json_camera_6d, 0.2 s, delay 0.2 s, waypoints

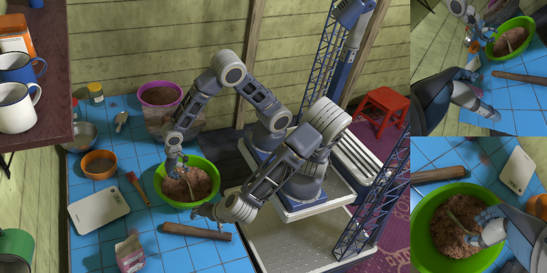R -96 153 1375, 56 48 67, -77 59 23, 35, tips 13 15 104, 17 64 105, 3 63 105, -10 64 102. L 12 279 1085, -5 74 67, 78 45 -44, 81, tips 13 10 103, 18 -89 104, 3 -89 105, -11 -90 102. Camera 1202, 5 -74 -67
{"right": {"position": [-0.096, 0.153, 1.375], "rotation": [0.284, 0.650, -0.705, -0.775, 0.589, 0.231], "gripper": 0.035, "thumb": [0.013, 0.015, 0.104], "index": [0.017, 0.064, 0.105], "middle": [0.003, 0.063, 0.105], "ring": [-0.010, 0.064, 0.102]}, "left": {"position": [0.012, 0.279, 1.085], "rotation": [0.625, -0.502, 0.598, 0.779, 0.451, -0.435], "gripper": 0.081, "thumb": [0.013, 0.010, 0.103], "index": [0.018, -0.089, 0.104], "middle": [0.003, -0.089, 0.105], "ring": [-0.011, -0.090, 0.102]}}

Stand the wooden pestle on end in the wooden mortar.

{"right": {"position": [-0.095, 0.146, 1.376], "rotation": [0.287, 0.640, -0.712, -0.773, 0.595, 0.223], "gripper": 0.037, "thumb": [0.012, 0.016, 0.104], "index": [0.017, 0.064, 0.105], "middle": [0.003, 0.063, 0.105], "ring": [-0.010, 0.064, 0.102]}, "left": {"position": [0.010, 0.279, 1.088], "rotation": [0.645, -0.491, 0.585, 0.762, 0.464, -0.452], "gripper": 0.079, "thumb": [0.013, 0.004, 0.104], "index": [0.018, -0.083, 0.105], "middle": [0.003, -0.082, 0.105], "ring": [-0.011, -0.083, 0.102]}}
